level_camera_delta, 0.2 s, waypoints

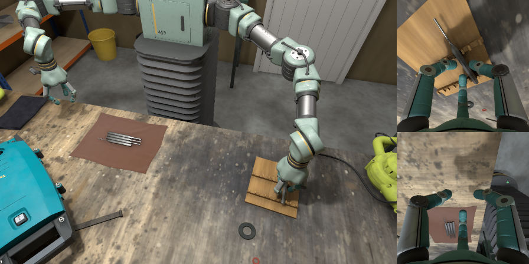R -548 674 794, 0 100 0, 71 0 71, 48, tips 0 -32 147, 28 16 146, -28 16 146. L 296 750 427, 0 100 0, 94 0 -35, 28, tips 0 22 146, 18 -11 146, -19 -11 146. Base. Camera 787, 1 74 67, 100 -1 0

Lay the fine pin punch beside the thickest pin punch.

R500500500500500500501t500499500i500500500m500500500 L500500500499500500500t500498500i499501500m501501500 B500500500
